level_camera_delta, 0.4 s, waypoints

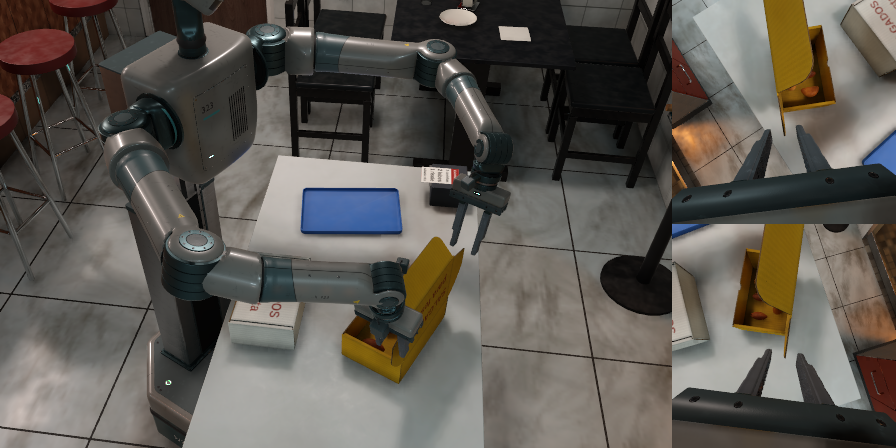R 124 1154 886, 13 97 23, 84 2 -54, 45. L 319 1155 1189, -15 97 -21, -84 -2 54, 45. Base. Camera 1371, 0 67 74, 100 0 0

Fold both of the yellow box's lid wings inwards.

R512527511501500502491 L495528488502499502491 B500500500
